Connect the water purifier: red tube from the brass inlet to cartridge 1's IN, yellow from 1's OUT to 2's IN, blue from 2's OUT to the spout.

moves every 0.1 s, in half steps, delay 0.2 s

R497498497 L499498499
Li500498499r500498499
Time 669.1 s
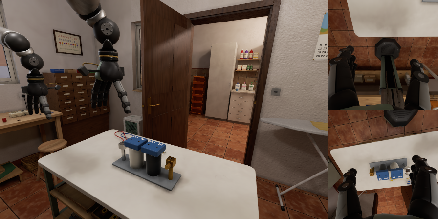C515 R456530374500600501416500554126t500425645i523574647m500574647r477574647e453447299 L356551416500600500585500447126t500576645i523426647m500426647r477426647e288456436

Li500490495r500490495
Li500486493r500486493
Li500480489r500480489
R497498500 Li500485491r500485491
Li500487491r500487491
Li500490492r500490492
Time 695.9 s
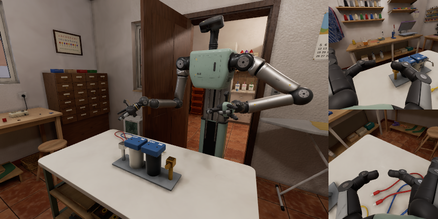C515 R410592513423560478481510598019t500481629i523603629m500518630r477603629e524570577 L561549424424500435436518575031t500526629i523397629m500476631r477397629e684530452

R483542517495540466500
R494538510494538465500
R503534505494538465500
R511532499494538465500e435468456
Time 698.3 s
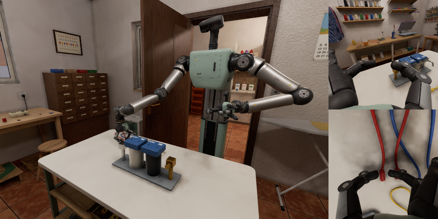C515 R425630502509599506579489561019t500481629i523603629m500518630r477603629e490543533 L560549423424500435436518575031t500526629i523397629m500476631r477397629e684530452

hold
R503502503
Rm500500501
Rt500499501
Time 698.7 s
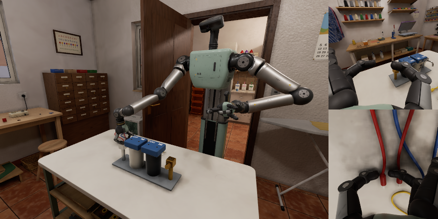C515 R424632502509599506579489561018t500482629i523603629m500517630r477603629e490542533 L561549424424500435436518575031t500526629i523397629m500476631r477397629e684530452

Rt500502501m500498501
Rt500505500m500495500
hold
Rt500504500m500495500
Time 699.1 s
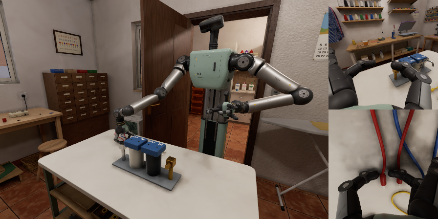C515 R424632502509599506579489561017t500482629i523603629m500517631r477603629e490542533 L561549424424500435436518575031t500526629i523397629m500476631r477397629e684530452

Rt500503500m500495500
Rm500495500
Rt500499500m500498499
Rt500510494i500497503m500482488r500497503
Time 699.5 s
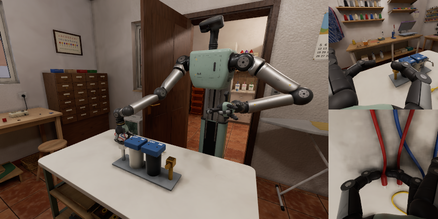C515 R424632502509599506579489561007t500487628i523603629m500512631r477603629e490542533 L560549423424500435436518575031t500526629i523397629m500476631r477397629e684530452

Rt500519486i500494505m500470474r500494505
Rt500523482i500494505m500466467r500494505
Rt500520486i500494505m500470474r500494505
R500498503t500517490i500494505m500474480r500494505
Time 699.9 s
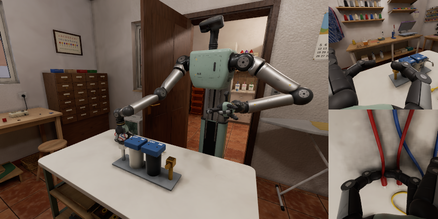C515 R425632502509599506579489561002t500489627i523599632m500508629r477599632e490542533 L560549424424500435436518575031t500526629i523397629m500476631r477397629e684530452

Rt500514492i500494505m500478484r500494505
Rt500511494i500493505m500481488r500493505
Ri500494504r500492506
Rt500514491m500477483r500493505
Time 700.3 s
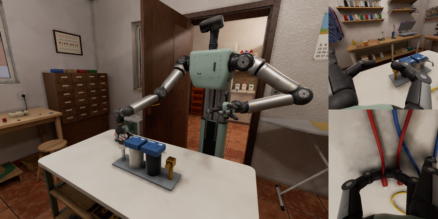C515 R425632502509599506579489561001t500489627i523592638m500508629r477595636e490542533 L561549424424500435436518575031t500526629i523397629m500476631r477397629e684530452

Rt500517489m500473479
Rt500519486i500498501m500471475r500495503
Rt500521484m500468471
Rt500523481i500498501m500466466
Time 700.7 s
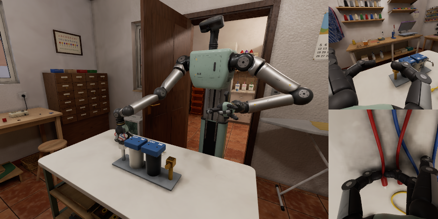C515 R425632502509599506579489561001t500489628i523588641m500508630r477593637e490542533 L561549424424500435436518575031t500526629i523397629m500476631r477397629e684530452

Ri500497501m500465466
Rt500523481
Ri500497502
Rt500523481i500495503
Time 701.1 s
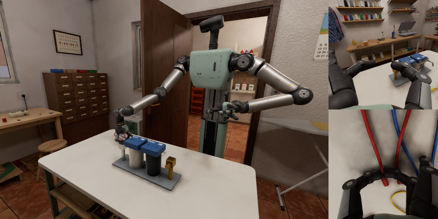C515 R425632502510599507579488561000t500490627i523585642m500506629r477591638e489542533 L561549424424500435436518575031t500526629i523397629m500476631r477397629e684530452

hold
Ri500498501
R493484502499498507500 L499500504
R480460501499496510500i500498501 L498502506
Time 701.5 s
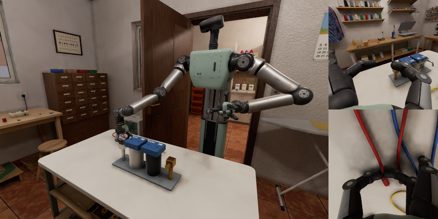C515 R425632502510599507579488561000t500491628i523584643m500507629r477591639e489542533 L561549424424500435436518575031t500526629i523397629m500476631r477397629e684530452

R462432501497494516500i500498501m500466467e502512513 L498506509501502501500
R442408502497490521500t500520484i500497501m500469472r500502499e493508517 L497508513501504501500
R432398501499486526500t500518487i500495502m500472478r500501500e484498515 L495508514
R425398497500484530500t500515490i500494502m500476483e479490511 L495508514501504501500
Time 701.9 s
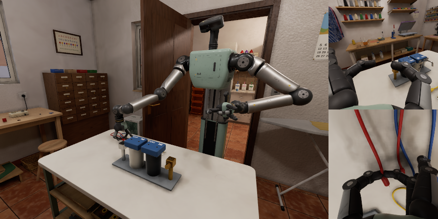C515 R418622502501600506577496564000t500491628i523582644m500507629r477584643e490544535 L560550424423500436437517576031t500526629i523397629m500476631r477397629e684530452

R422404495499484531500t500514491m500479485r500501499e479486508 L497510513
R420404491501482533500t500513492i500496501m500480486r500502499e481486507 L497510513501504501500
R423402488501480535500t500512492i500499500m500481487r500501499 L494510513501504501500
R430400486501480535500i500501500 L494508513501504501500
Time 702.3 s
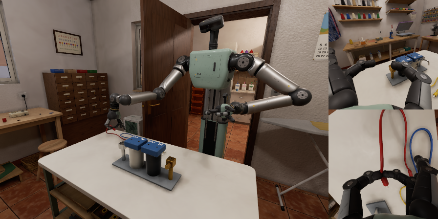C515 R400600501478597504568512572000t500491628i523576646m500506630r477585643e486542538 L559552427422500438439515577031t500526629i523397629m500476631r477397629e684532453

R434396481501480535500i500502499r500501499 L495508514501504501500
R438398477501478535500i500502499r500499501 L497508513503504503500
R444394472501476538500r500497501 L497508513503504503500
R451390468502476540500t500513491m500480485r500498501 L495508514501504501500
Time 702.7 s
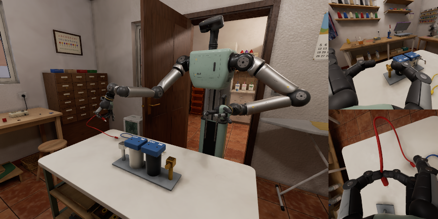C515 R384578496453588499551527582000t500490629i523576646m500506630r477586642e483540538 L557554430420500440441514580031t500526629i523397629m500476631r477397629e683533454

R462390461502476540500t500514490i500501500m500479484r500501499e499496499 L495508514501504501500
R471388458502476540500t500513491m500480486r500498501 L495506514501506501500
R482388454502474540500t500514490m500479484 L495508514501506501500
R491388450502472540500t500516488m500475480 L497508513501504501500
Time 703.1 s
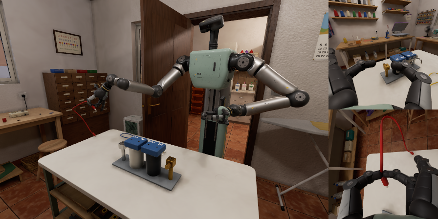C515 R373554488431572490525537590000t500490629i523577645m500506630r477585642e482538538 L556556432418500443443511582031t500526629i523397629m500476631r477397629e683533455

R505390446502472540500t500519486m500472476e508510499 L497508513503504503500
R518392444502472540500t500521483m500470472 L495506514504504501500
R529396440504470541500t500523481m500467468r500499500 L494506516503504500500
R539402441502470540500t500524479m500466465 L495506514501504501500
